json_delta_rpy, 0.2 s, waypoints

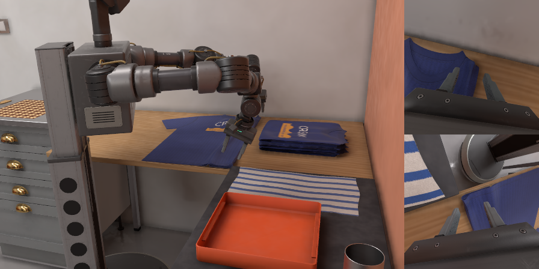R 489 -72 60, -30 20 -93, -85 39 36, 55. L 728 485 61, 20 44 -88, 91 -42 0, 55. Base. Camera 222 -1460 628, 11 94 -33, 99 -12 -4

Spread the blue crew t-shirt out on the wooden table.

{"right": {"position": {"x": -3.0, "y": 1.4, "z": 16.9}, "rotation": {"roll": -0.6, "pitch": -1.4, "yaw": 0.0}}, "left": {"position": {"x": -6.9, "y": 2.6, "z": 17.8}, "rotation": {"roll": -0.8, "pitch": 0.7, "yaw": 0.0}}, "base": {"forward": 0.1, "left": 0.0, "turn_left": 0.0}}
